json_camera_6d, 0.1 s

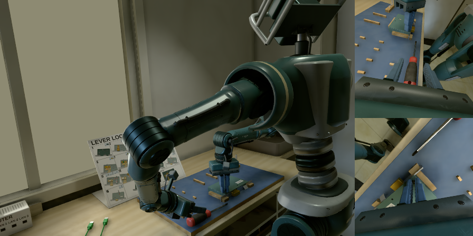R 191 288 1056, 7 98 19, -98 10 -16, 8. L 65 306 895, 70 33 63, 64 10 -76, 50. Base. Camera 550, -7 -98 -19
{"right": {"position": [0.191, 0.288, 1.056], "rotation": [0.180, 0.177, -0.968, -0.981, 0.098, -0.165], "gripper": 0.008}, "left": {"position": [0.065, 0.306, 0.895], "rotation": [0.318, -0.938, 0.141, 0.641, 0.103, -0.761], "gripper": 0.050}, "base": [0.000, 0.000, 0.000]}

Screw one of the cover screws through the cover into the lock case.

{"right": {"position": [0.191, 0.288, 1.056], "rotation": [0.181, 0.177, -0.967, -0.981, 0.098, -0.166], "gripper": 0.023}, "left": {"position": [0.065, 0.306, 0.895], "rotation": [0.318, -0.938, 0.141, 0.641, 0.103, -0.761], "gripper": 0.050}, "base": [0.000, 0.000, 0.000]}
